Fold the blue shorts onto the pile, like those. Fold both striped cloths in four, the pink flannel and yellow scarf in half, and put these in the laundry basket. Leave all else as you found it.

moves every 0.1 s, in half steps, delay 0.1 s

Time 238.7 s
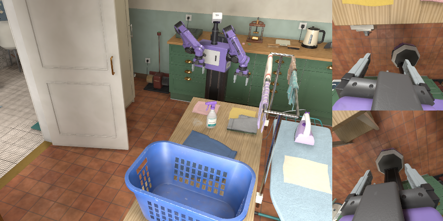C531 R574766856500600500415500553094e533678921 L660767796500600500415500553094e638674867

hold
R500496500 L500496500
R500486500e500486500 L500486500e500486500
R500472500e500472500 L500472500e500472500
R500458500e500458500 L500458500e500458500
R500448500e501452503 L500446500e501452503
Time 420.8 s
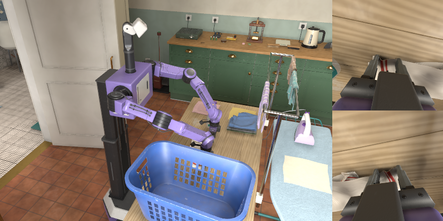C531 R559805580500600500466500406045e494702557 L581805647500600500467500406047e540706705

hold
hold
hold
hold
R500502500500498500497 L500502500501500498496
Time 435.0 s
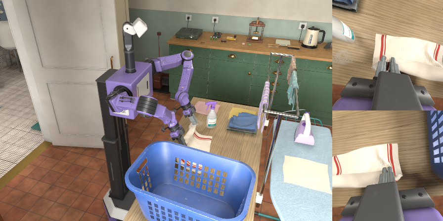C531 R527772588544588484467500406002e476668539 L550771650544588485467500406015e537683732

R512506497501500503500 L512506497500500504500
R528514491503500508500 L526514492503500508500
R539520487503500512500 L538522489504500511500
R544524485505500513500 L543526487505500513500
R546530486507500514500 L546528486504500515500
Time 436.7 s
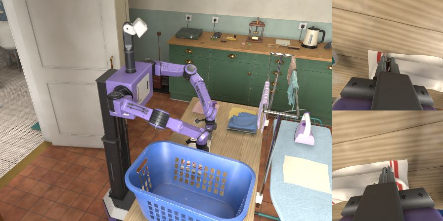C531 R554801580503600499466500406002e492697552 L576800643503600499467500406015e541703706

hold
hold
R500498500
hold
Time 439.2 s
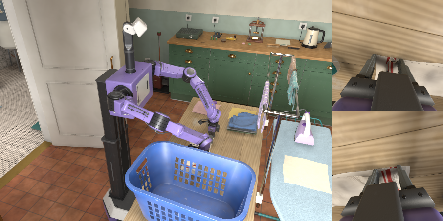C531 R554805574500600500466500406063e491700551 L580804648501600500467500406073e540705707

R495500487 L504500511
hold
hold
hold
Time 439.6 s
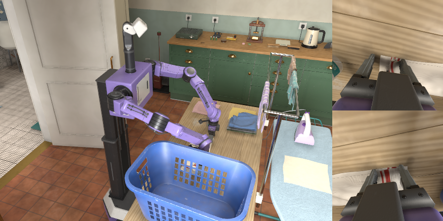C531 R553805572500600500466500406063e490700550 L580804649500600500467500406073e540705708

hold
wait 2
R500498500 L500498500
R498482499 L499482502
R498464499500500500503e492478483 L498462504500500500503e503482517
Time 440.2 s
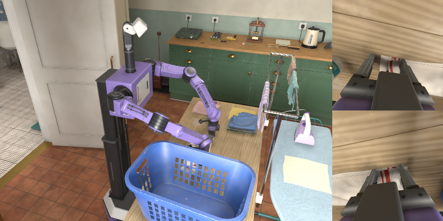C531 R553804572500600500466500406063e490699550 L580804649500600500467500406073e540704709

R499450497 L500450504e504472520
R496446498 L497446505e503472521
R496446498 L500446504e503470517
R496450498 L500450504e502476519
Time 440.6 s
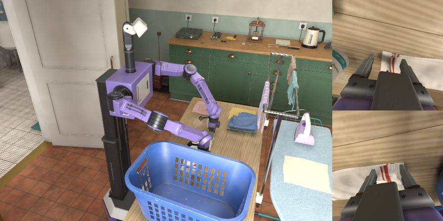C531 R553795572500600500466500406066e488693546 L580795650501600500467500406076e541699713

R498468499500500500500 L501468503e502486510
L499486502e501492503
R500496500 Le501500498
L500500500
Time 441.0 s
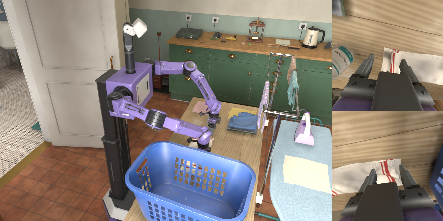C531 R553790572500600500466500406066e487690545 L580789650501600500467500406076e541696714

hold
R498500504
R490500522
R479500545500500500504
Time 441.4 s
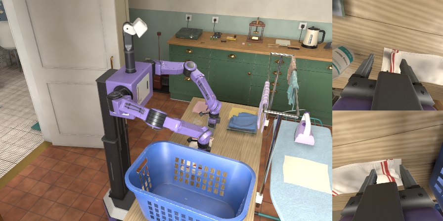C531 R553790572500600500466500406066e487690545 L580790650501600500467500406076e541697714

R471502568
R466504583
R462508597e520490529
R459512609500500500505e524494538
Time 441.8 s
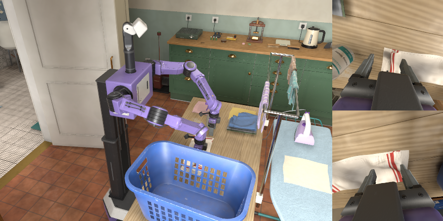C531 R547791585500600500466500406070e490687549 L580790650500600500467500406076e541697714

R463518615e532506550
R466526617
R473538606
R479548589
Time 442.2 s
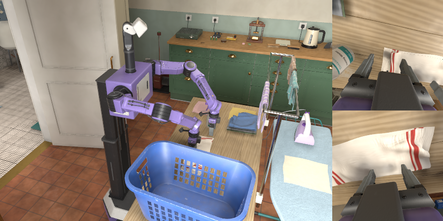C531 R540795606500600500466500406075e496688560 L580790650500600500467500406076e541697714

R489554557
R494552528e510542527
R499534506
R500514500
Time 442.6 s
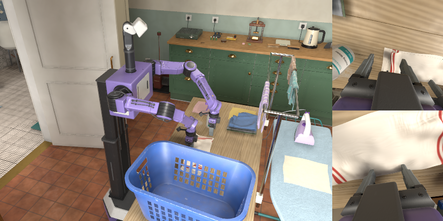C531 R538804616500600500466500406075e499695566 L580790650500600500467500406076e541697714

hold
hold
hold
R500502500500500500496
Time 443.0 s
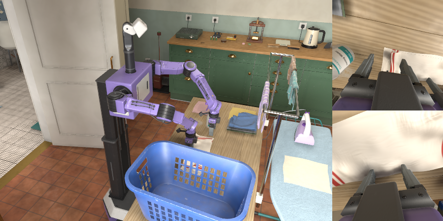C531 R538805616500600500466500406075e499695566 L580790650501600500467500406076e541697714

hold
hold
hold
R500502500500500500494
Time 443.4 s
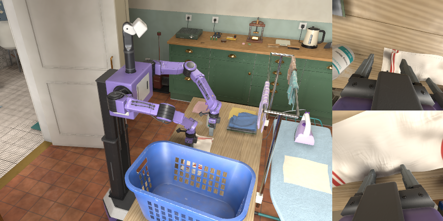C531 R538805616500600500466500406071e499695566 L580790650501600500467500406076e541697714

hold
hold
hold
R498502499500500500495
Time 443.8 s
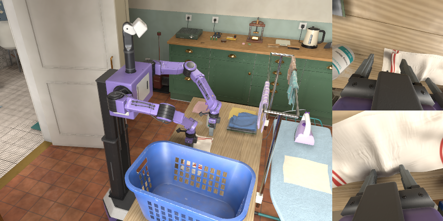C531 R538805616500600500466500406065e499695566 L580790650501600500467500406076e541697714

hold
hold
hold
R500502500501500503495
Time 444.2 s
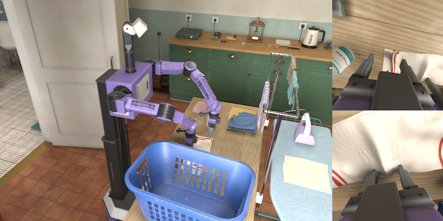C531 R538805616501600500466500406060e499695566 L580790650500600500467500406076e541697714

hold
hold
hold
R500502500500500500493
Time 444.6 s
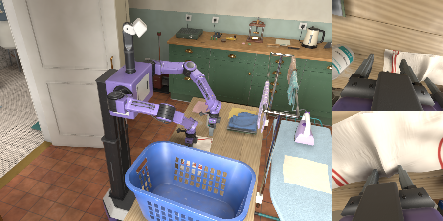C531 R538805616499600500466500406055e499695566 L580790650501600500467500406076e541697714

hold
R501502498500500500495
hold
R501502498500500500490
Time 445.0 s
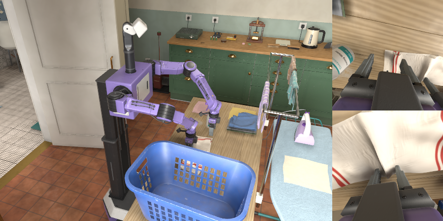C531 R538805616499600500466500406044e499695566 L580790650501600500467500406076e541697714

hold
R500502500501500498504
hold
hold
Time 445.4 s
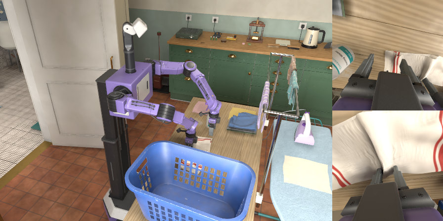C531 R538805616500600500466500406038e499695566 L580790650501600500467500406076e541697714

hold
R499502497500500500490
R499502497500500500490
hold
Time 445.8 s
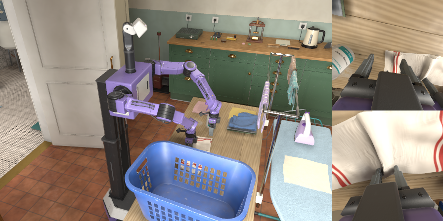C531 R538805616500600500466500406028e499695566 L580790650501600500467500406076e541697714

R500502500500500500503
R500502500499500502494
R500502500499500502490
hold
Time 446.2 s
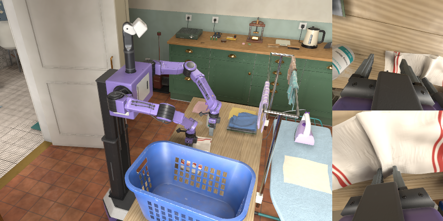C531 R538805616500600500466500406021e499695566 L580790650501600500467500406076e541697714

hold
R500502500500498500495
hold
hold
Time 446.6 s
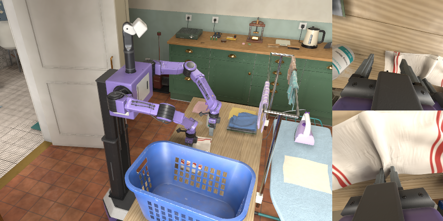C531 R538805616500600500466500406017e499695567 L580790650501600500467500406076e541697714

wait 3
R500496500
R500490500500500500521
R504488500
R510490498500500500513
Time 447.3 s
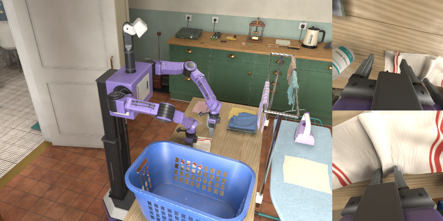C531 R539803616500600500467500406038e499694566 L580790650500600500467500406076e541697714

R524492496
R536496493
R549500489
R554502488e500528509
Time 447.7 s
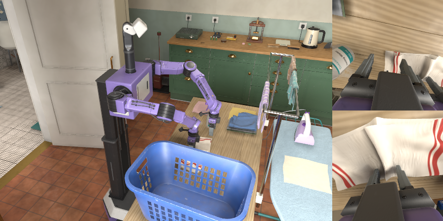C531 R544803615499600500467500406047e499695568 L580790650501600500467500406076e541697714

R548504487
R534510489
R518512495
R507510499
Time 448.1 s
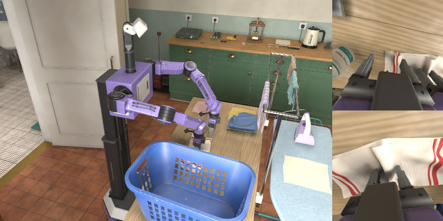C531 R552804613499600500467500406047e499700570 L580790650501600500467500406076e541697714

hold
R500504500
hold
R498500499501500498497
hold
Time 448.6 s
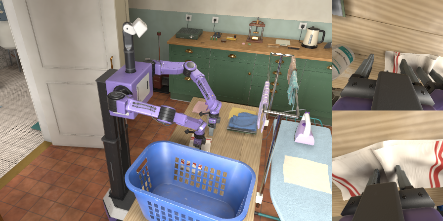C531 R552805613500600500467500406047e499700570 L580790650501600500467500406076e541697714

hold
hold
R500502500500500500495
hold
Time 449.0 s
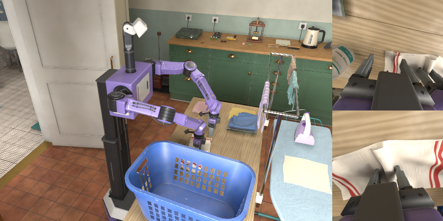C531 R552805613500600500467500406044e499700570 L580790650500600500467500406076e541697714

R500500500500500500492
hold
R500500500500500500491
hold
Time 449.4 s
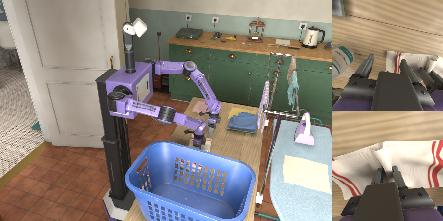C531 R552805613500600500467500406023e499700570 L580790650500600500467500406076e541697714

R500502500500500500493
hold
hold
R500500500500500500492
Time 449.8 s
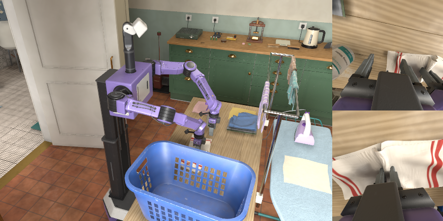C531 R552805613500600500467500406017e499700570 L580790650501600500467500406076e541697714

hold
hold
R500504500500500500494
R500504500500500500494
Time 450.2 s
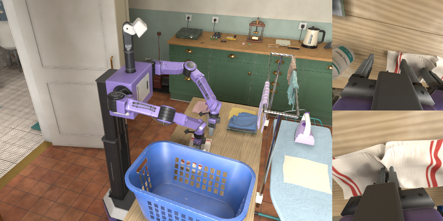C531 R552804613500600500467500406010e499700570 L580790650501600500467500406076e541697714

R500506500500500500495
R500506500500500500495
hold
hold
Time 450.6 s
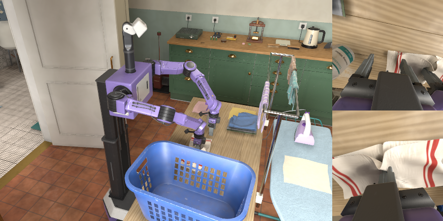C531 R552804613500600500467500406003e499700570 L580789650501600500467500406076e541697714

hold
hold
R500492500500500500490
R500478500
R500460500
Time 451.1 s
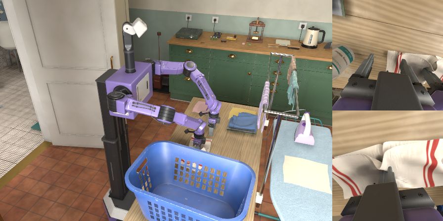C531 R552804613500600500467500406003e499700569 L580790650501600500467500406076e541697714

R498446499
R496436498e496460480
R496432498e492458479
R496434498e493460481
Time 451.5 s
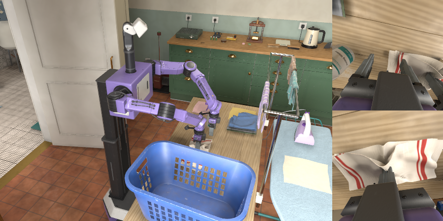C531 R551793613501600500467500406003e498691566 L580790650500600500467500406076e541697714

R498440499e493462486
R498450499
R497460501
R498474499
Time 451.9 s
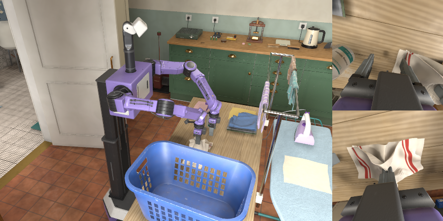C531 R551783612500600500467500406003e497684563 L580790650500600500467500406076e541696714

hold
hold
hold
hold
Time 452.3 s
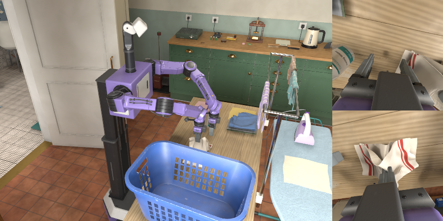C531 R551780612500600500467500406003e497683563 L580790650500600500467500406076e541696714

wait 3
R500464500
R500428500e488460488
R499404497500498500500e483450484
R496402498499496502500e481452485
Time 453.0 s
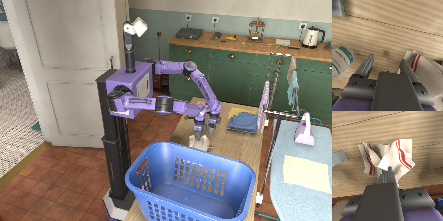C531 R551774612501600500467500406003e496680562 L580790650500600500467500406076e541696714

R497400497
R499402497499496502500
R500402496499494502500
R499400493499488502500e480458491
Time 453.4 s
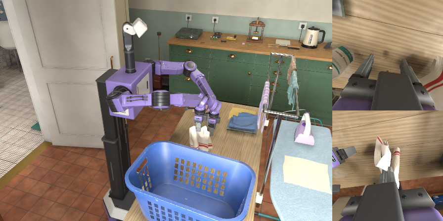C531 R551754612500600500469500405003e491667560 L580790650500600500467500406076e541697714

R497396488497482501500e476458489
R497400483496480500500e478464490
R497432488496484500500
hold
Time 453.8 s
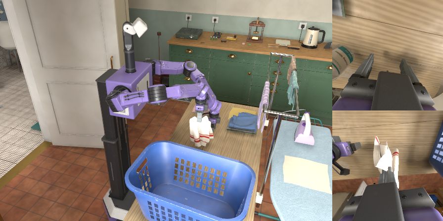C531 R550735609500600498480498402003e487661558 L580790650500600500467500406076e541697714

R501494498
hold
hold
hold
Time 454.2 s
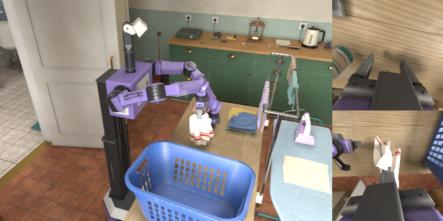C531 R550733609500600497482497402003e487660558 L580790650500600500467500406076e541697714

hold
hold
hold
hold
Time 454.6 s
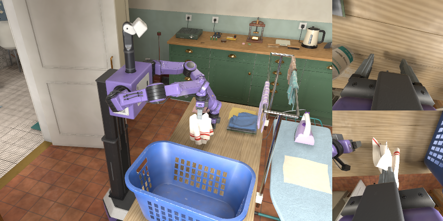C531 R550733609500600497482497402003e487660558 L580790650501600500467500406076e541697714

hold
hold
hold
hold
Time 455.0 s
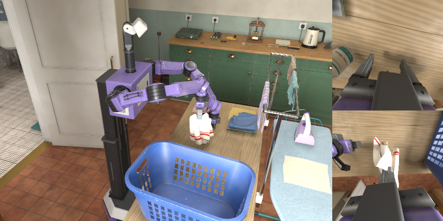C531 R550733609500600497482497402003e487660558 L580790650500600500467500406076e541697714

hold
hold
hold
hold
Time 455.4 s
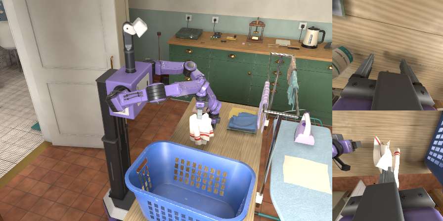C531 R550733609500600497482497402003e487660558 L580790650500600500467500406076e541697714

hold
hold
hold
hold
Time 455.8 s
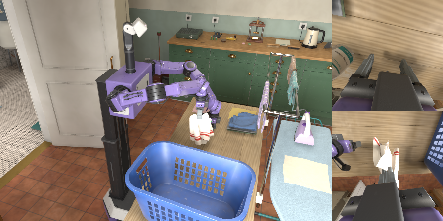C531 R550733609500600497482497402003e487660558 L580790650500600500467500406076e541697714

hold
hold
hold
hold
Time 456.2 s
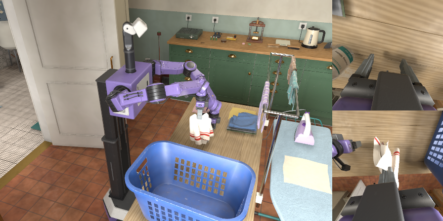C531 R550733609500600497482497402003e487660558 L580790650500600500467500406076e541697714

hold
hold
hold
hold
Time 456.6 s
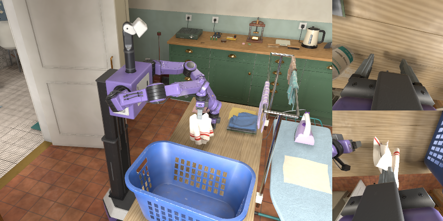C531 R550733609500600497482497402003e487660558 L580790650500600500467500406076e541697714

hold
hold
hold
hold
hold
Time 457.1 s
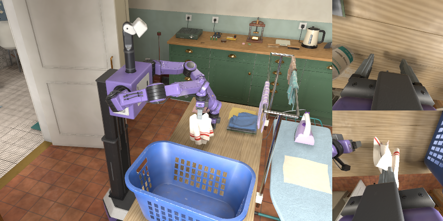C531 R550733609500600497482497402003e487660558 L580790650500600500467500406076e541697714

hold
hold
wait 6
R499460488497490501500
R498418475496482500500
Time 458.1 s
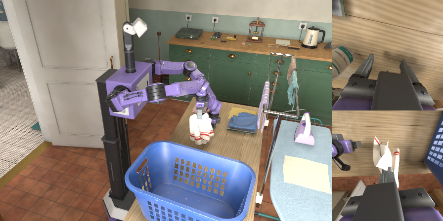C531 R550733609500600497482497402003e487660558 L580790650500600500467500406076e541697714

R499392464496474500500e472464489
R497392459495474502500e474470490
R497400454495472502500e476474491
R499408453493472501500e477476494
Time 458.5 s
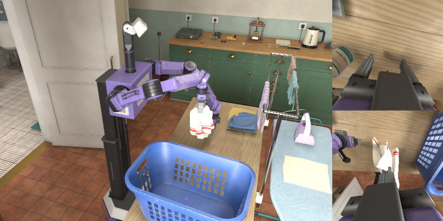C531 R550714602500600494497494400003e481653556 L580790650501600500467500406076e541697714

R500418452491470500500e477480492
R499424449490468498500e478482490
R497430444488466497500e476486485
R498432437486464496500e475490482
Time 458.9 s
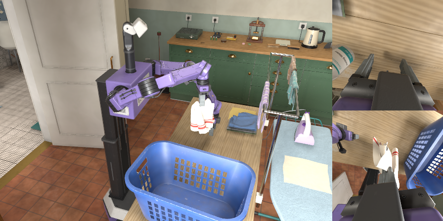C531 R550700594502600490515490402003e478650554 L580790650500600500467500406076e541697714

R501436432486462496500e477494478
R500440428486462496500e476498476
R500450423488464497500e477504469
R500458419489464495500
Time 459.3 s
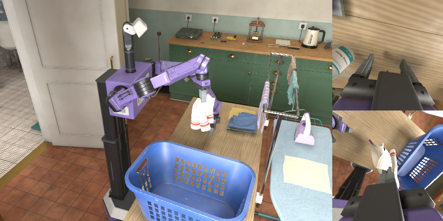C531 R550687580509598483540481410003e472649549 L580790650500600500467500406076e541697714

R502472415487464494500
R500482410486462491500
R500490403487464490500e468538446
R499494398488464488500e463548441
